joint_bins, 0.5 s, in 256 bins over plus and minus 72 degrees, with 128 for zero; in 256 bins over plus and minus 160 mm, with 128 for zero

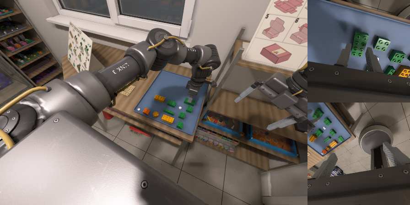R joints 135 22 -130 115 -41 32 -157, 468 -131 286, -5 21 -98, -32 -93 -19, 110. L joints 90 -2 -118 50 -68 18 -120, 636 87 49, 0 0 -100, -100 -9 0, 35. Torso joints 710. Camera 115 38 619, 53 31 -79, 51 -86 0

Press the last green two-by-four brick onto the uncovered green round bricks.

128 128 128 128 128 128 128 255 126 127 127 126 130 127 128 82 128
